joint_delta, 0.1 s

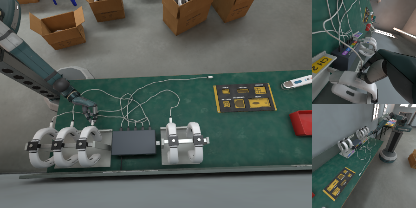R joints 53 70 72 -35 -67, 522 -649 178, -2 -89 -45, 99 -8 12, 0, tips 18 36 124, 16 57 125, 7 45 63. Torso joints 716. Base. Camera 839 -909 989, 3 33 -94, 98 -19 -3

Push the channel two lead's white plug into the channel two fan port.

R503504489505499500t502533483i506470484m500500500
